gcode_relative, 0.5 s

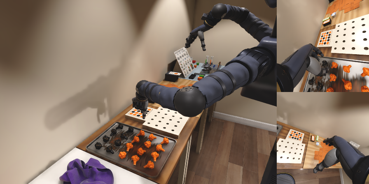R 440 34 476, 0 0 -100, 100 0 0, 96, tips 15 -12 123, 21 106 124, 4 106 125, -13 107 122, -28 104 102. L 482 398 152, 0 0 -100, -84 54 0, 28, tips 15 -17 124, 15 -77 125, 6 -44 74, -10 -40 66, -21 -39 60. Base. Camera -187 1017 673, 69 -60 -40, -66 -75 1

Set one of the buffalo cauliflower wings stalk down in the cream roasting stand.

T2 G91 G1 X0.8 Y0.1 Z-9.6 A0.9 B-0.5 C0.2 S30.1
